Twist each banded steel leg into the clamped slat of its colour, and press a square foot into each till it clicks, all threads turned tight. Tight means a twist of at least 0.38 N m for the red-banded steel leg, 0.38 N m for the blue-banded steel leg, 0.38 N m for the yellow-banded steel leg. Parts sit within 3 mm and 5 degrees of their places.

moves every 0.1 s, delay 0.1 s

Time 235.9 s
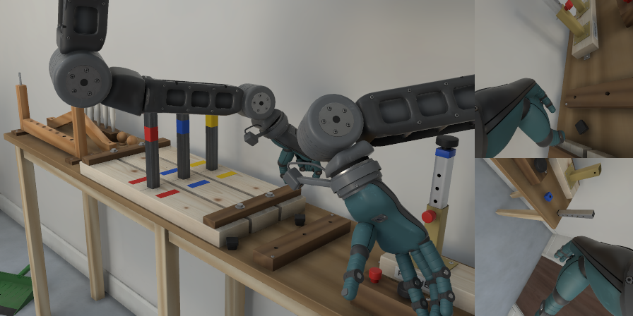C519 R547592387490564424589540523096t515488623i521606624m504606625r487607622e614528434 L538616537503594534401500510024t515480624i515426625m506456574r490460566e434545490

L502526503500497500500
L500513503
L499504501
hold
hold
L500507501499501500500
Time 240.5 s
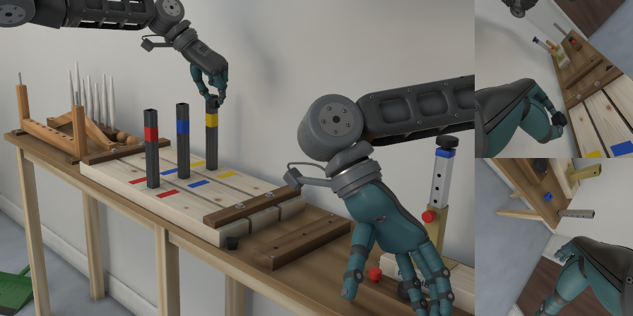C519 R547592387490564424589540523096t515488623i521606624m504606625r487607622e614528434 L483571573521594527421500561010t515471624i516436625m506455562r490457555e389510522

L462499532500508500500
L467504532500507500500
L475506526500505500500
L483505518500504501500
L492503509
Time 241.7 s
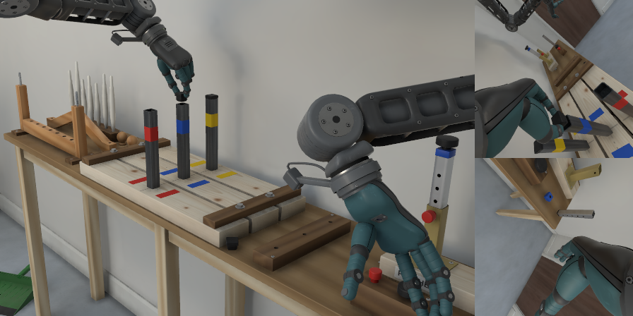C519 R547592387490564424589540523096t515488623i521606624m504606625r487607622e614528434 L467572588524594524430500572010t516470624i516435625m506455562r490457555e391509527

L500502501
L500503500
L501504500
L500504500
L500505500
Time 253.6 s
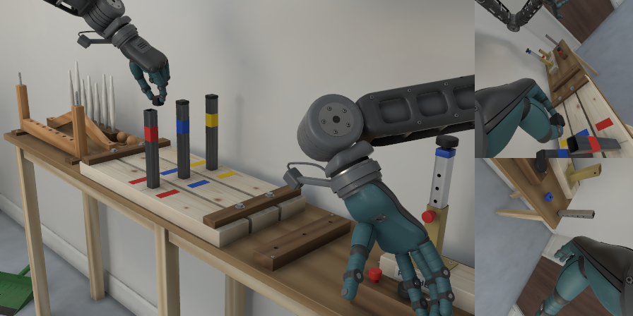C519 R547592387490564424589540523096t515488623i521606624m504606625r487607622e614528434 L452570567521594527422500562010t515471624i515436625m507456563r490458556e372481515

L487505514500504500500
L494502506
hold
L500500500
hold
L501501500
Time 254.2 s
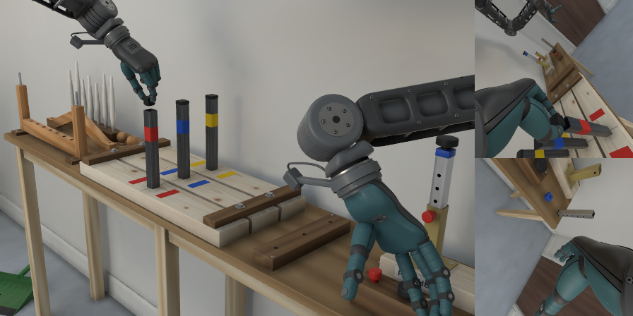C519 R547592387490564424589540523096t515488623i521606624m504606625r487607622e614528434 L449571570522594526424500565010t515471624i515436625m507456563r490458556e372484516

L501503500
L501505501500499500500
L501506501500498500500
L500505500
L500504500
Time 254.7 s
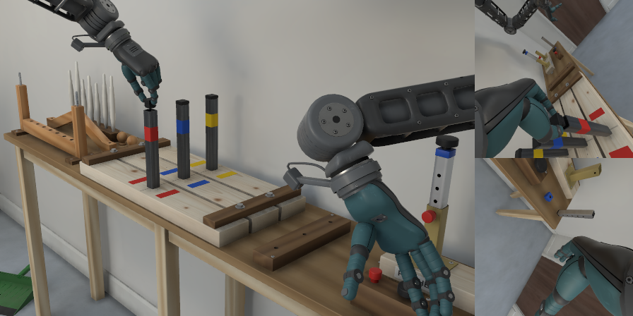C519 R547592387490564424589540523096t515488623i521606624m504606625r487607622e614528434 L449573571522594526423500564010t515471624i515436625m507456563r490458556e373486516

L500504500
L500505500
L500505500
L500505500
L500505500
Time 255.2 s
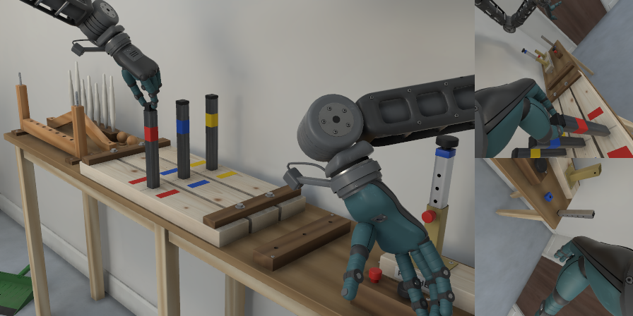C519 R547592387490564424589540523096t515488623i521606624m504606625r487607622e614528434 L449576571522594526423500564010t515471624i515436625m507456563r490458556e373487516

L500504500
hold
hold
Lt501485496i503515496m500499500r500499499
Lt500495499i501505499m500499500r500499500
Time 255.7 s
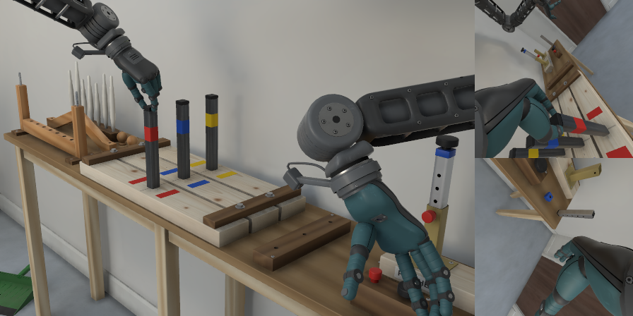C519 R547592387490564424589540523096t515488623i521606624m504606625r487607622e614528434 L449577571522594526423500564010t515471624i515436625m507456563r490457556e374488516

L500499500t500501500i500499500m500501500r500501500
Lt500503500i499497500m500501500r500501501
Lt500505500i500495500
Lt500505500i500495500m500501505r500501504
Lm500501508r500501505
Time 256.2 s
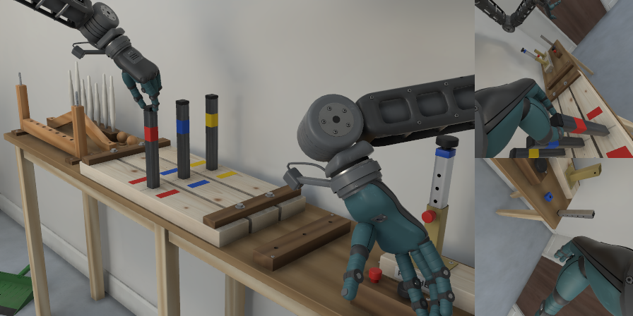C519 R547592387490564424589540523096t515488623i521606624m504606625r487607622e614528434 L449577571522594526423500564017t515476624i515430626m507456563r490458557e374488516

Li500499500m500500509r500502506
Lm500500506r500501506
Lm500500502
L500499500m500500502
L500493500r500500501
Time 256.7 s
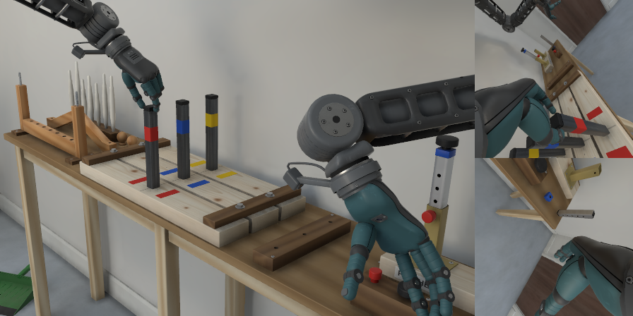C519 R547592387490564424589540523096t515488623i521606624m504606625r487607622e614528434 L449577571522594526423500564019t515478624i515429626m507457572r490460565e374488516

L499488500
L496490504m500499501
L493496507
L491499510
L491501510
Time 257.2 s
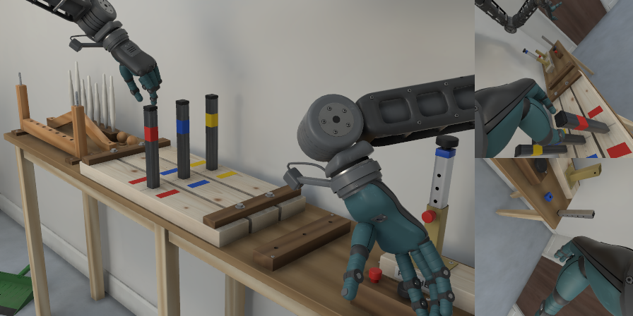C519 R547592387490564424589540523096t515488623i521606624m504606625r487607622e614528434 L446573573522594526423500564020t515478624i515429626m507456574r490460566e373486516

L494504506
L498507502
L500508499
L499511499
L499515499
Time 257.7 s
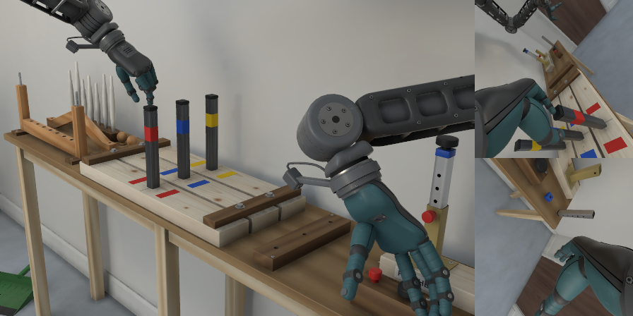C519 R547592387490564424589540523096t515488623i521606624m504606625r487607622e614528434 L445574575523594526423501564020t515478624i514430625m507456574r490460566e374487516

L499517498
L499519498
L499520498
Li501500501
hold
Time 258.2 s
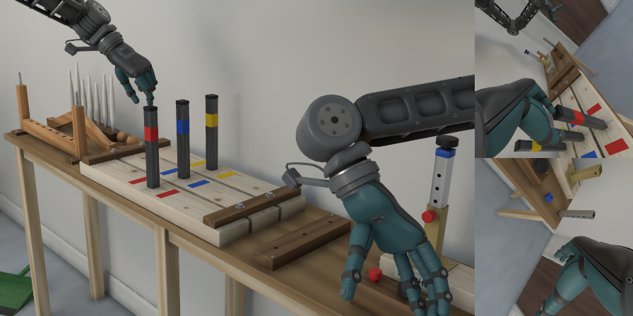C519 R547592387490564424589540523096t515488623i521606624m504606625r487607622e614528434 L445575575525594525423503564020t515478624i514429624m507456574r490460566e374488516

hold
L500509498i502500502
L500497500t500499500i501499502
L498480502t500501500i501500501
L492464506t500504500i500496500
L477465515
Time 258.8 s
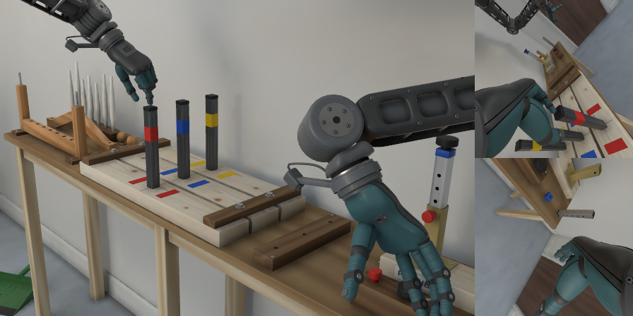C519 R547592387490564424589540523096t515488623i521606624m504606625r487607622e614528434 L444569575522594526423501564020t515478624i515428626m507456574r490460566e372482516

L465476522t500504500i500496499
L460483525t500506500i500495499
L459484526i500496500
L460486524t500507500i500493500
L464488522
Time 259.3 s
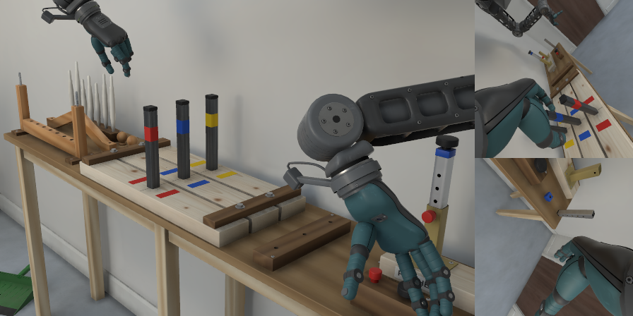C519 R547592387490564424589540523096t515488623i521606624m504606625r487607622e614528434 L425557587522594526423500564032t515485624i515421625m507456574r490460566e371477516

L472491517t500505500i500495500
L481494512
L491497506
hold
hold
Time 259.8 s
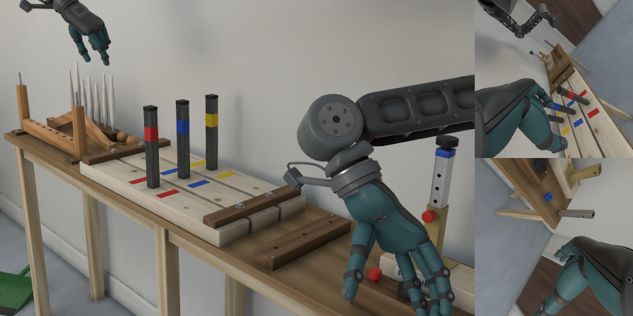C519 R547592387490564424589540523096t515488623i521606624m504606625r487607622e614528434 L414553594522594526423500564040t514491624i515416625m507456574r490460566e372479518

hold
hold
hold
hold
hold
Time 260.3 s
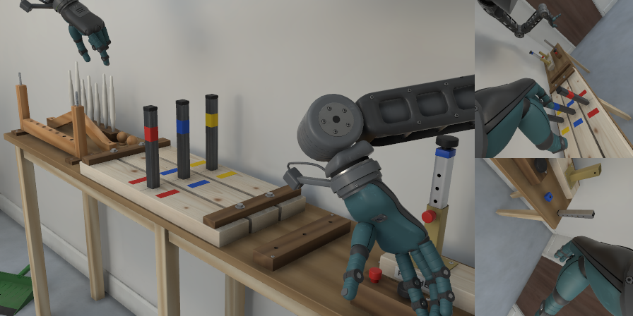C519 R547592387490564424589540523096t515488623i521606624m504606625r487607622e614528434 L414553594522594526423500564040t514491624i515416625m507456574r490460566e372479518

hold
hold
hold
hold
hold
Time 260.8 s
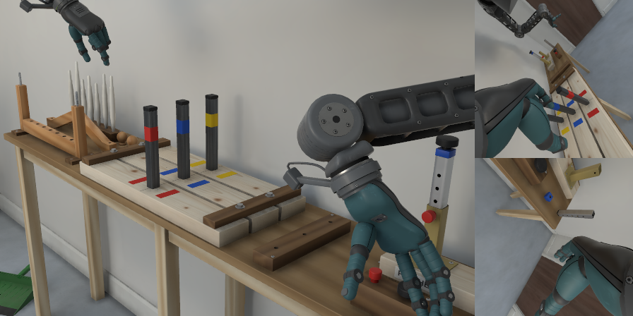C519 R547592387490564424589540523096t515488623i521606624m504606625r487607622e614528434 L414553594522594526423500564040t514491624i515416625m507456574r490460566e372479518

done
